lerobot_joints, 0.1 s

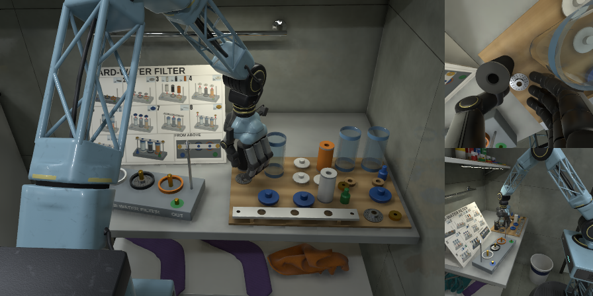R joints 4 40 -22 105 22 40 91, 672 -228 58, 0 0 -100, -63 -78 0, 37, tips 0 -31 176, 30 28 178, 0 30 178, -30 29 178. Torso joints 466. Base. Camera -258 -245 780, 81 7 -58, 6 -100 -3
{"j1.pos": 4.3, "j2.pos": 39.6, "j3.pos": -21.5, "j4.pos": 104.9, "j5.pos": 22.0, "j6.pos": 39.6, "j7.pos": 90.7, "grip.pos": 24, "thumb_x.pos": 0.0, "thumb_y.pos": -30.9, "thumb_z.pos": 176.0, "index_x.pos": 30.3, "index_y.pos": 28.5, "index_z.pos": 178.1, "middle_x.pos": 0.0, "middle_y.pos": 29.6, "middle_z.pos": 178.4, "ring_x.pos": -30.3, "ring_y.pos": 28.7, "ring_z.pos": 178.0, "t1.pos": 466.1, "forward.pos": 0.0, "left.pos": 0.0, "turn_left.pos": 0.0}

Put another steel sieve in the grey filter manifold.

{"j1.pos": 4.1, "j2.pos": 39.9, "j3.pos": -21.6, "j4.pos": 105.0, "j5.pos": 22.0, "j6.pos": 39.3, "j7.pos": 90.8, "grip.pos": 25, "thumb_x.pos": 0.0, "thumb_y.pos": -31.3, "thumb_z.pos": 176.1, "index_x.pos": 30.3, "index_y.pos": 28.8, "index_z.pos": 178.2, "middle_x.pos": 0.0, "middle_y.pos": 29.4, "middle_z.pos": 178.4, "ring_x.pos": -30.3, "ring_y.pos": 29.4, "ring_z.pos": 177.9, "t1.pos": 465.9, "forward.pos": 0.1, "left.pos": 0.0, "turn_left.pos": 0.0}
